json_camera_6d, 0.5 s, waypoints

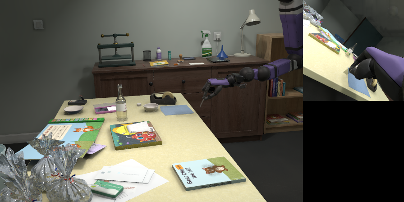R 274 -16 1570, -52 82 22, -85 -49 -17, 0, tips 17 47 121, 16 58 121, 6 37 79, -8 29 64, -17 31 57. Base. Camera 541, -4 -96 -28
{"arm": {"position": [0.274, -0.016, 1.570], "rotation": [0.035, 0.278, -0.960, -0.851, -0.495, -0.174], "gripper": 0.000, "thumb": [0.017, 0.047, 0.121], "index": [0.016, 0.058, 0.121], "middle": [0.006, 0.037, 0.079], "ring": [-0.008, 0.029, 0.064], "little": [-0.017, 0.031, 0.057]}, "base": [0.000, 0.000, 0.000]}

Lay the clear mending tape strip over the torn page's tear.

{"arm": {"position": [0.284, 0.011, 1.486], "rotation": [-0.020, 0.282, -0.959, -0.887, -0.448, -0.114], "gripper": 0.000, "thumb": [0.017, 0.061, 0.115], "index": [0.019, 0.045, 0.117], "middle": [0.006, 0.036, 0.077], "ring": [-0.009, 0.029, 0.063], "little": [-0.016, 0.031, 0.058]}, "base": [0.000, 0.000, 0.000]}
